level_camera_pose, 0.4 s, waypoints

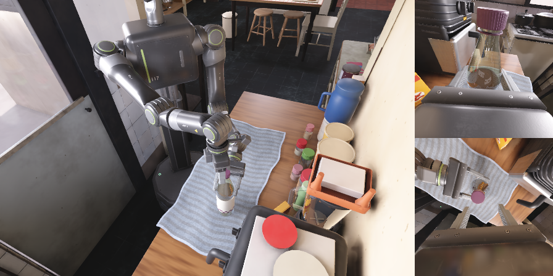R 3 674 502, 1 100 -1, 19 -1 -98, 66. L 23 808 512, -29 30 -91, -95 -1 30, 72. Camera 971, -4 71 70, 100 6 0
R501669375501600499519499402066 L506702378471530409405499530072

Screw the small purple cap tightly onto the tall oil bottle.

R488667363501600500519499402066 L515699386490529405401499510065
